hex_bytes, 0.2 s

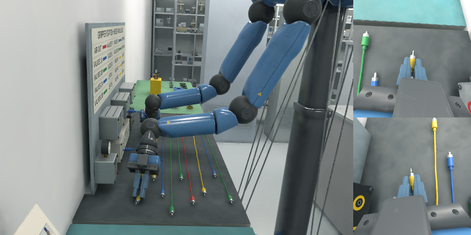R -122 510 1524, -15 70 69, 98 0 22, 11. L -90 509 849, -9 71 -70, -99 0 14, 11. Base. Camera 529, 1 29 96, 100 -5 0

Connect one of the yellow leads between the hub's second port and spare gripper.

8AA8206F184E8007B4FFF8A07CA66B78180487CFFF800800800
